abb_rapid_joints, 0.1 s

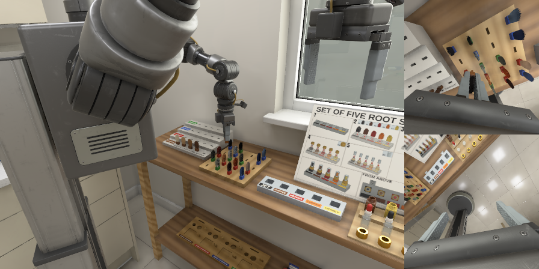R joints -29 140 50 117 -75 40 157, 430 -324 472, 0 0 -100, 0 -100 0, 110. L joints 87 33 -108 99 -70 -6 -37, 510 247 118, 1 0 -100, -22 -98 0, 11. Torso joints 824. Base. Camera 54 -639 584, 33 85 -41, 92 -38 -6
T_ROB_R: MoveAbsJ [-29.4,140.0,50.2,117.2,-74.6,40.4,156.7], vmax, fine, tool0;
T_ROB_R: g_MoveTo 110.0;
T_ROB_L: MoveAbsJ [87.3,32.6,-108.5,99.0,-70.5,-5.8,-36.9], vmax, fine, tool0;
T_ROB_L: g_MoveTo 10.7;
Set_torso [824.1];
Set_base [0.0,0.0,0.0];

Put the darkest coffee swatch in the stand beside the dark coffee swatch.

T_ROB_R: MoveAbsJ [-29.4,140.1,50.2,117.2,-74.6,40.3,156.7], vmax, fine, tool0;
T_ROB_L: MoveAbsJ [88.0,37.9,-110.3,105.0,-69.6,-6.8,-50.5], vmax, fine, tool0;
T_ROB_L: g_MoveTo 0.0;
